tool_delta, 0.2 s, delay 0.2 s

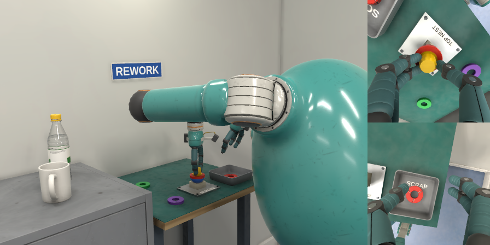R 174 341 1374, -31 90 29, 56 -8 82, 69, tips 0 -44 145, 12 42 147, -12 42 146. L 36 387 1228, 1 100 0, -17 0 -99, 22, tips 0 20 145, 12 -20 147, -12 -18 146. Base. Camera 1264, 0 17 99, 100 3 0

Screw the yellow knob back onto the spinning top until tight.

R500500500500500500501t500500500i500500500m500500500 L502500500501500410514t500507500i500493499m500493500 B500500500
